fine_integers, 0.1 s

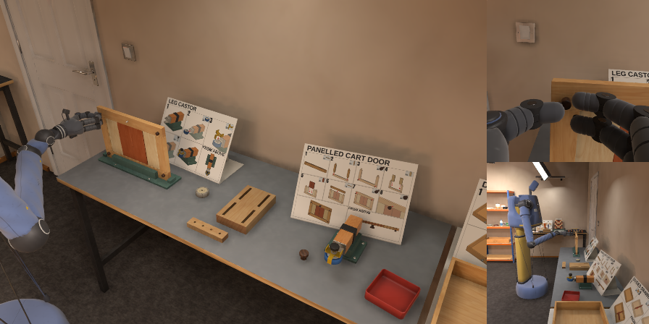R 696 148 255, 95 30 -4, 30 -96 0, 7, tips 0 -16 159, 15 14 160, -15 14 160. Base. Camera 125 -1596 1101, 53 65 -54, 77 -64 -2
69594,14758,25510,-20972,-3126,-20233,714,0,-1565,15880,1517,1385,16013,-1517,1413,16020,0,0,0

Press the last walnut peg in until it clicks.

69927,14306,25501,-20966,-3134,-20228,0,0,-1165,15880,1517,885,16013,-1517,913,16020,-2,4,-1
